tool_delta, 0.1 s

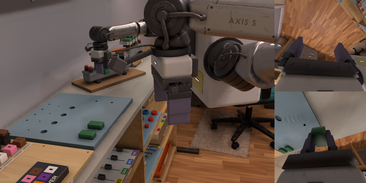R -188 426 1374, 0 100 0, 54 0 84, 34. L 52 237 518, 0 100 0, -16 0 99, 94. Base. Camera 1476, -2 37 93, 100 5 0

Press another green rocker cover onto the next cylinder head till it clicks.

R532541481500500505466 L500500500500500500500
